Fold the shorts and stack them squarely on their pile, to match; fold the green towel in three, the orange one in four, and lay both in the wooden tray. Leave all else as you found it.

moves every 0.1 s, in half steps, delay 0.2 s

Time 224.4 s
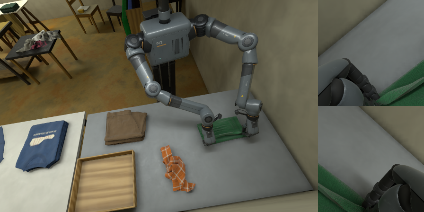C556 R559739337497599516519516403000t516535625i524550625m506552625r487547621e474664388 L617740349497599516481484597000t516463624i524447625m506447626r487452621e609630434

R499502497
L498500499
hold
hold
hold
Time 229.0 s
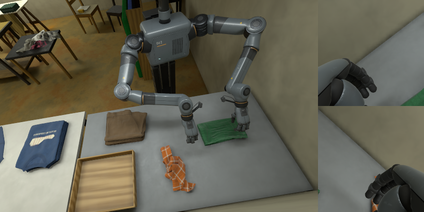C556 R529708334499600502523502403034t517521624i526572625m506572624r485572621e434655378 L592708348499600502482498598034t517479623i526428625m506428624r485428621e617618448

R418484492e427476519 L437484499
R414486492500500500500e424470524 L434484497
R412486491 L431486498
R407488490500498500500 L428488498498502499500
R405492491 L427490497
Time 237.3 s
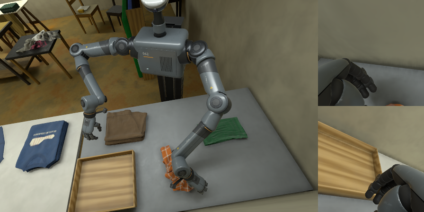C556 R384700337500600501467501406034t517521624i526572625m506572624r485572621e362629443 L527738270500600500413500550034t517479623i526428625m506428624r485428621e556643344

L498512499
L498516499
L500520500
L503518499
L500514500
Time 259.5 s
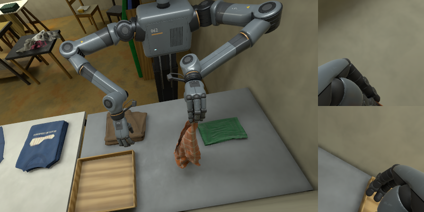C556 R448676320514599503506502400044t517517624i526577625m506578624r485577621e378605407 L518616312500568427502573568000t515458624i524449625m506448625r487452621e598582402

R509504501502506485500 L505498499504520500500
R509504501502506485500 L505498499505520499500
R509504501501504487500 L504496500505518499500
R509504501501506487500 L504496500504518500500
R509502501500506484500 L504498500504520500500e514494520
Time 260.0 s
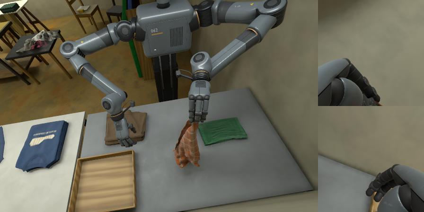C556 R451677320528596504501504400044t517517624i526577625m506578624r485577621e378605408 L519616312489572431515570570000t515458624i524449625m506448625r487452621e604581408

R509504501502506485500 L505498499505520499500
R509506501502506485500 L503496499505520499500
R512504500502504485500 L503498499504518500500
R511504502502504485500 L505500499504518500500
R511504502501506487500 L505498499505520499500
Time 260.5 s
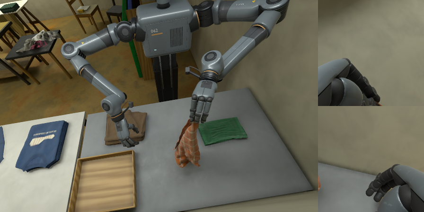C556 R454678320542591503497505400044t517517624i526577625m506578624r485577621e377607409 L519616312477575438528566569000t514458624i524449625m506447625r487452621e608580413

R511504502501506487500 L504498500505520499500
R510506504502506485500 L504496500504518498500
R511506502500504484500 L503496499504518498500
R509506501500504484500 L504498498504520500500
R509506501500500484500 L504500498504520500500
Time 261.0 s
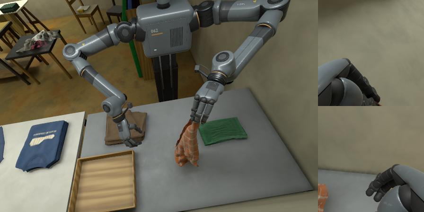C556 R457678321553585503493508401044t517517624i526577625m506578624r485577621e377610410 L520616312469578445540563567000t514458624i524450625m506447625r487452621e610581416

R511506502499496483500 L505500499503520499500
R513506501499494483500 L503496499500520500500
R511506502499496483500 L504498500500518500500
R511506502498496480500 L503498499501518498500
R511508502498494480500 L503498499501520498500
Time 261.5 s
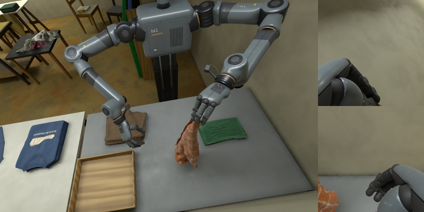C556 R460680321565576504496509400044t517517624i526577625m506578624r485577621e377613411 L521615312460579454552561560000t514458624i524450625m506447625r487452621e611585416

R512508500499494483500 L503498499500520500500
R513506501499494483500 L503500499500520500500
R513508501499494483500 L503500499501520498500
R513508501499494483500 L503498499501520498500
R512508503499494483500 L503498499501520498500
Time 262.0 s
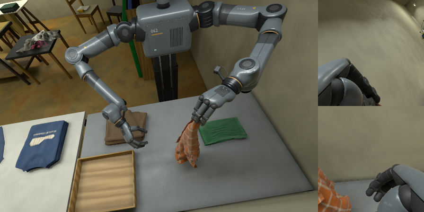C556 R464681321578562507503507400044t517517624i526577625m506578624r485577621e378614409 L521615312452580464564560548000t514457623i524450625m506447626r487452621e610589414

R511506502500496481500e512494477 L503498499501518498500
R512508500500496481500e513506480 L503498499500518500500
R514510504499494483500 L503498499500520500500
R515508502497494482500 L503498499501520498500
R515508502497494482500 L503496499501520498500
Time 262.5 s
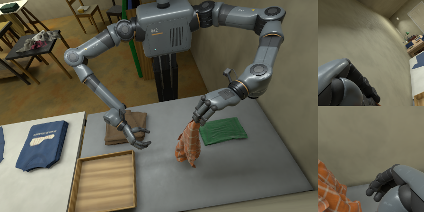C556 R468683322587547511510505401044t517517624i526577625m506578624r485577621e381611402 L522615312447581473572559536000t513457623i524450625m506446626r487452621e608590410

R515510502500494481500 L503498499501520498500
R515508502499494483500 L503498499501518498500
R513506501498496485500 L501498498500516500500
R511506502498496487500 L501498498500514500500
R508506502499498490500 L502500501501510498500
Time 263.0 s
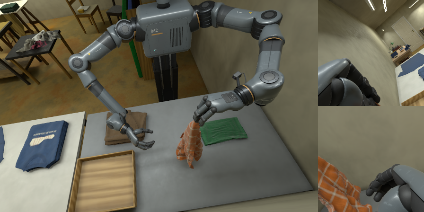C556 R473685323593533516516501401044t517517624i526577625m506578624r485577621e385616398 L523614312445582484578558523000t513457623i524450625m506446626r487452621e603591405

R506502501500498493500 L502500501501508498500m500514493
L502500501500504500500
R502500501 L499498502
hold
hold
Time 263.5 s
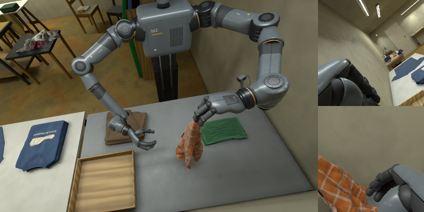C556 R474686323595526517518500402044t517517624i526577625m506578624r485577621e387620396 L523614312444582488580557517000t513457623i524450625m506446626r487452621e600591401

hold
L500500500
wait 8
R506504501500500496500t500505500i499494500m500495500r500495500
R511508502501500494500
R513512501502502492500m500495500
R518516502502502489500t500506499i500497499m500499500r500498500
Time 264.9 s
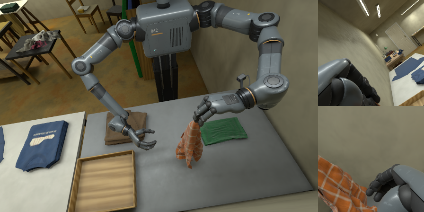C556 R475686323595525517518500402042t517518624i526576625m506576624r485576621e388621396 L523614312444582488580557518000t513457623i524450625m506446626r487452621e600591402

R524520503502500485500t500501500i500500499m500499500
R530522504504500482500i500501500
R533524504504500482500
R536522503503500480500t500499500
R536520503503500480500
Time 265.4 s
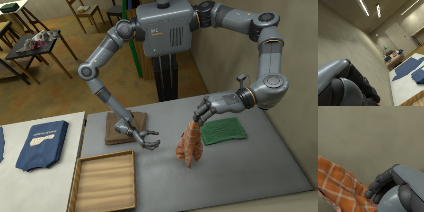C556 R480690323598513517518500402032t517523624i526571624m506572624r485572621e393628394 L523614312444582488580557518000t513457623i524450625m506446626r487452621e600591402

R537518504504502482500
R537514504503502483500
R537512504503500483500
R540512503503500480500
R542512504503500480500
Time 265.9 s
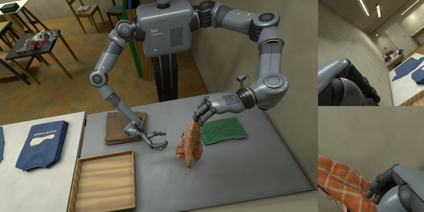C556 R490695324598495517517500402033t517522624i526572625m506572624r485572621e402640393 L523614312444582488580557518000t513457623i524450625m506446626r487452621e600591402

R537510504503500483500
R531508503503502488500
R522504502502502492500
R516502500501500494500
R509500501
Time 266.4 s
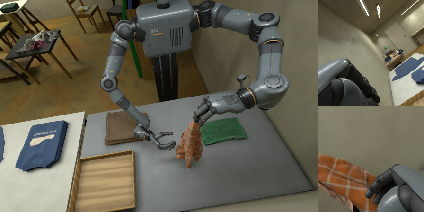C556 R500697325596478517517500402033t517522624i526572625m506572624r485572621e414649392 L523614312444582488580557518000t513457623i524450625m506446626r487452621e600591402

hold
hold
hold
hold
R499500502501502498500
R501500503503504499500
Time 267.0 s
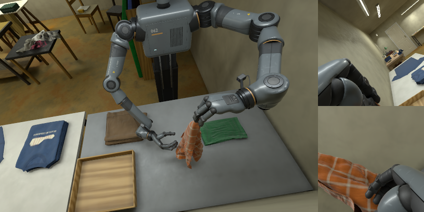C556 R502698325596476517517500402033t517522624i526572625m506572624r485572621e416650392 L523614312444582488580557518000t513457623i524450625m506446626r487452621e600591402

R502500504506504501500
R502498504506506501500
R502500504509510501500e484496507
R506502506512510500500
R507500507512510500500
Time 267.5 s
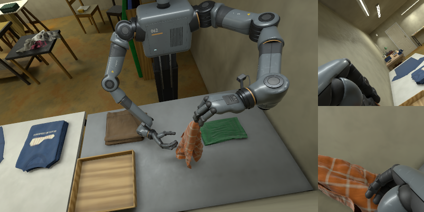C556 R503697326596475511513505401033t517522624i526572625m506572624r485572621e414650394 L523614312444582488580557518000t513457623i524450625m506446626r487452621e600591402

R507498507509512501500
R509498508509512501500
R510498506511510502500
R510500506512510500500
R510500506512510500500
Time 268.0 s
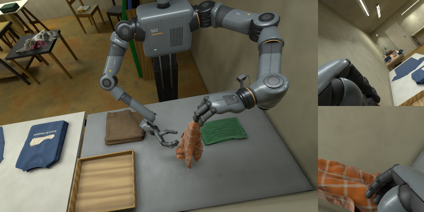C556 R505697327597475499502515401033t517522624i526572625m506572624r485572621e410651397 L523614312444582488580557518000t513457623i524450625m506446626r487452621e600591402

R513498506511510502500
R513498506511510502500
R516496508510510499500
R519496507510512499500
R520494505510512499500
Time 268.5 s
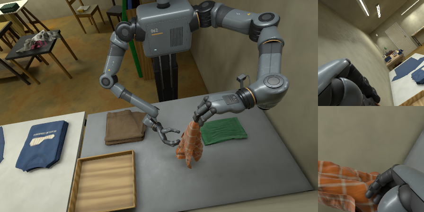C556 R508697328596477487493525404033t517522624i526572625m506572624r485572621e408653403 L523614312444582488580557518000t513457623i524450625m506446626r487452621e600591402

R520492505511510497500
R517490506508508498500
R516490505505504499500
R513486501503502499500
R511486502
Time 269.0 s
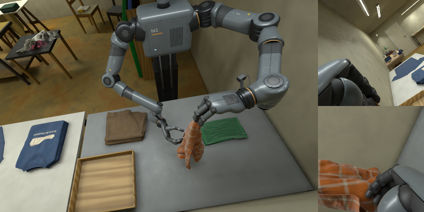C556 R513695329594477476484534407033t517522624i526572625m506572624r485572621e409657408 L523614312444582488580557518000t513457623i524450625m506446626r487452621e600591402

R506490501
R504492500
hold
hold
hold
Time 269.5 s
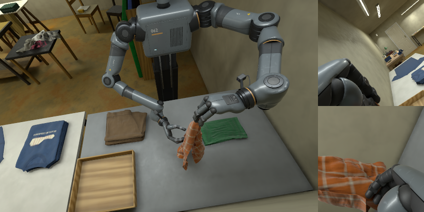C556 R515692329594477475484534407033t517522624i526572625m506572624r485572621e409658408 L523614312444582488580557518000t513457623i524450625m506446626r487452621e600591402

hold
hold
hold
hold
hold
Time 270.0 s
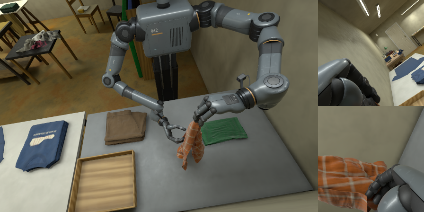C556 R515692329594477475484534407033t517522624i526572625m506572624r485572621e409658408 L523614312444582488580557518000t513457623i524450625m506446626r487452621e600591402

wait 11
R504496498
R509492496499500502500
R511488497
R510488499
R508488498
R507488500
